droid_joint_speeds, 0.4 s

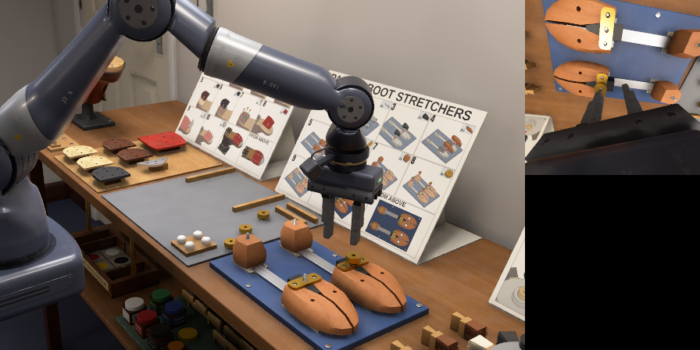R joints 44 52 57 1 71 114, 480 -397 94, 1 1 -100, -37 93 0, 37. Torso joints 456. Base. Camera -248 -1079 577, 59 72 -36, 78 -63 2

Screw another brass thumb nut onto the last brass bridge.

[-0.13, -0.32, 0.54, 0.00, -0.21, -1.04, 0.64, 0.000, 0.000, 0.000, 0.000]
